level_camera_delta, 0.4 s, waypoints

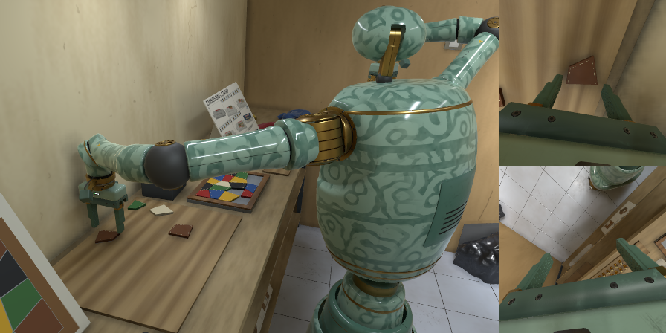R 477 274 1291, 0 100 0, -77 0 -64, 110. L -356 547 822, 0 100 0, -96 0 28, 68. Base. Camera 585, 2 40 92, 100 -4 0

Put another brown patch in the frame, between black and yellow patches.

R500500500 L500513500500500500495 B500500500
